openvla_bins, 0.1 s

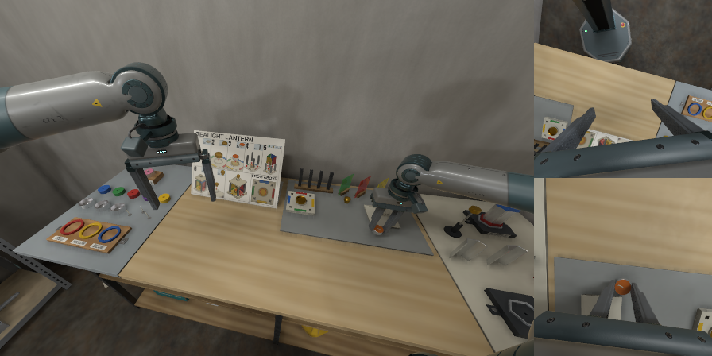R 405 179 668, 0 78 62, -97 -14 18, 36. L -209 54 468, 0 79 62, -98 13 -17, 128. Base. Camera 614, 0 -79 -62

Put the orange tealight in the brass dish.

112 120 136 128 128 128 69 128 128 128 128 128 128 255 128 128 128
